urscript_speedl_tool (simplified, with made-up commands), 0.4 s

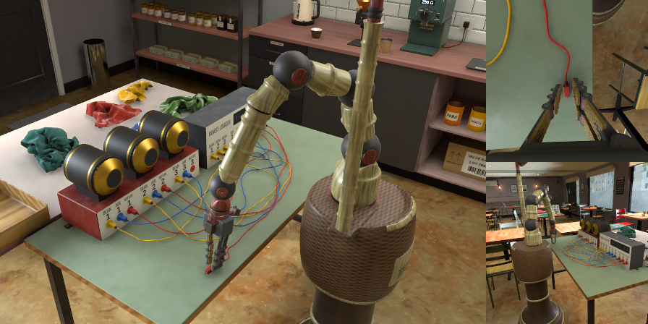R -83 1100 1193, -11 98 -13, 75 0 -66, 24. Base. Camera 1135, 1 51 86, 100 -1 0

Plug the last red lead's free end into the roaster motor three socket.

speedl(in_tool([0.002, 0.001, 0.021, 0.00, 0.00, 0.01]), a=5)
rq_move(210)
set_base([0.000, 0.000, 0.000])
